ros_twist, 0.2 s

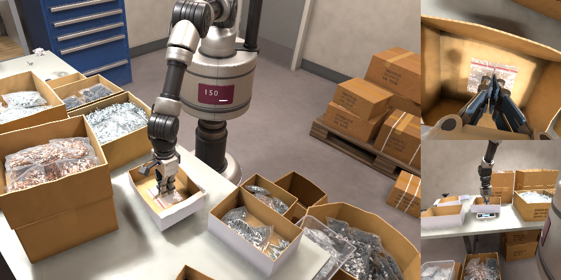R 590 -162 804, 0 0 -100, -81 -59 0, 2. Camera 1356 -57 1623, -79 3 -62, 0 100 5

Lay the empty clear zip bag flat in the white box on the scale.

twist: {linear: {x: 0.000, y: 0.000, z: 0.000}, angular: {x: 0.00, y: 0.00, z: 0.00}}
gripper: {position: 0.005}
